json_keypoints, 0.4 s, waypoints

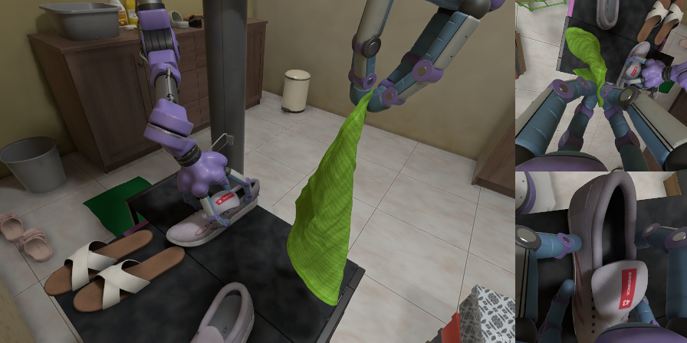R 504 -87 50, -1 44 -90, 96 -24 -13, 91, tips 0 -49 176, 59 5 177, 4 62 178, -66 -7 178. L 760 61 455, -4 -26 -97, 19 -95 24, 0, tips 0 6 180, 15 -5 179, 4 -14 181, -10 -3 181. Camera 1047 -163 572, -77 23 -60, 25 97 5
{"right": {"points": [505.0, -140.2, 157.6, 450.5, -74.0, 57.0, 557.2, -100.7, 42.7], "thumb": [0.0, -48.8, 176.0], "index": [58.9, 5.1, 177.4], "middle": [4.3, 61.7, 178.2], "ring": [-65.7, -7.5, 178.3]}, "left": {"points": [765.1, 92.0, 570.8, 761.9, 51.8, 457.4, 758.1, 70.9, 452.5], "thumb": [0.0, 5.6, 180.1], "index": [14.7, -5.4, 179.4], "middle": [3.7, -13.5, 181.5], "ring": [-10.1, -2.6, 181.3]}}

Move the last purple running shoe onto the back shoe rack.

{"right": {"points": [503.6, -140.1, 166.2, 458.4, -76.2, 63.7, 549.4, -99.0, 52.9], "thumb": [0.0, -32.2, 170.1], "index": [30.0, -13.2, 168.4], "middle": [-3.8, 39.1, 173.2], "ring": [-45.6, 8.7, 174.3]}, "left": {"points": [765.2, 92.1, 570.8, 762.1, 51.9, 457.4, 758.2, 71.0, 452.5], "thumb": [0.0, -22.7, 160.8], "index": [-22.2, -0.2, 152.2], "middle": [0.1, 27.6, 150.1], "ring": [31.0, 0.4, 148.4]}}
